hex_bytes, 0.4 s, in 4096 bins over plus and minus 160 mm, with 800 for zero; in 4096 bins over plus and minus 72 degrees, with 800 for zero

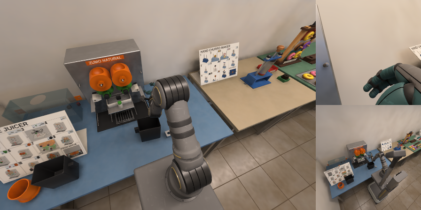R -65 552 606, -60 34 73, 65 -33 69, 45, tips 12 10 105, 18 68 105, 3 69 105. Base. Camera 786, 0 77 64, 100 0 0

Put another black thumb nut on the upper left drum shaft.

6648538C99B66BD654704800800800800800800800800800800800800
